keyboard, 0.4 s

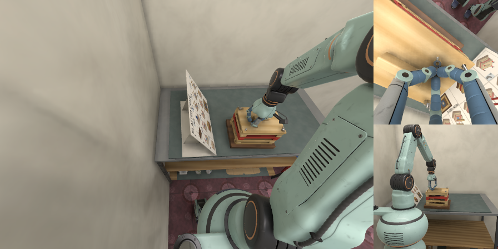R 329 546 365, 0 100 1, -100 0 -8, 7, tips 0 -7 144, 7 6 143, -16 9 147. Base. Camera 737, 0 84 54, 100 0 0

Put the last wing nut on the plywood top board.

> r5 x7
